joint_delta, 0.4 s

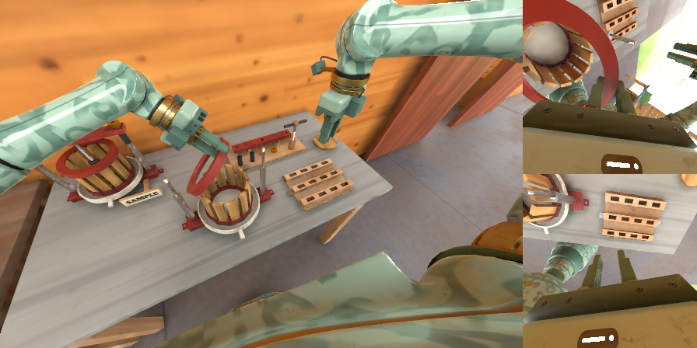R joints 135 60 -125 115 137 -99 52, 418 -304 1101, 0 0 -100, 44 -90 0, 28. L joints 88 24 -79 84 144 -84 55, 463 -27 1087, -29 -65 -71, -29 -64 71, 22. Torso joints 361. Base. Camera 131 -25 1391, 59 -20 -78, -32 -95 0

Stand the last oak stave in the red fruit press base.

R501501500501500500500500 L496491474515445519519478 B500500500
